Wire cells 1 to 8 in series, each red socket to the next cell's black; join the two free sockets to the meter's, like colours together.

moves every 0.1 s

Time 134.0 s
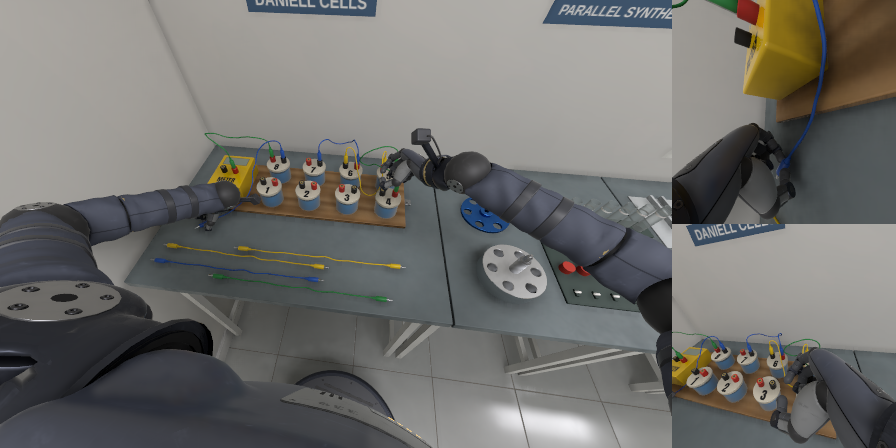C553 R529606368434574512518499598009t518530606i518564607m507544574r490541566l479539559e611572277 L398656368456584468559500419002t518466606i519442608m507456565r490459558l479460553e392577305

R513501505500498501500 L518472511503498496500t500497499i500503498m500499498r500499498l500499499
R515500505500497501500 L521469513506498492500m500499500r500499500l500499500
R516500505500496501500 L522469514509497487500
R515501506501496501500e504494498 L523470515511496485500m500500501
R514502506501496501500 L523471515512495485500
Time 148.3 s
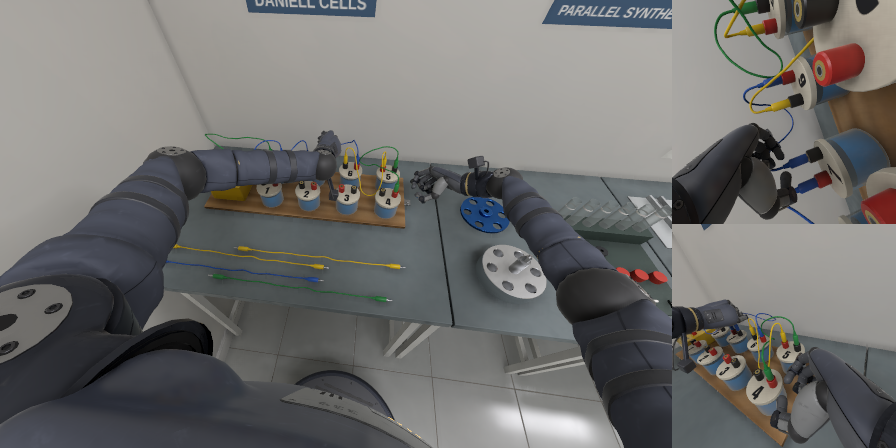C553 R557630379426566489485499599009t518530606i518564607m507544574r490541566l479539559e595584283 L486625422442544569423500436008t517469606i518437608m507456575r490460566l479460559e432573333

Li501505500
Li500505500
Lt500499500i500505500
Lt500498500i500505500
Lt500497500i501505499
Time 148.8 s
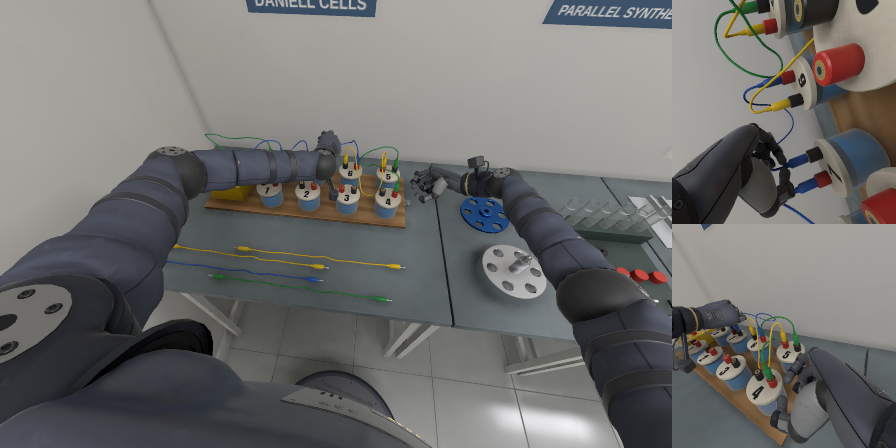C553 R557630379426566489485499599009t518530606i518564607m507544574r490541566l479539559e595584283 L486625422442544569423500436000t517465606i519445608m507456575r490460566l479460559e432573333

Lt500501500i500502499
Lt501499499i501503498m500500499
Lt501496498i501505497m500500497r500500497l500500498
Lt501493497i502507496
Li501506497m500500497r500500497l501500497
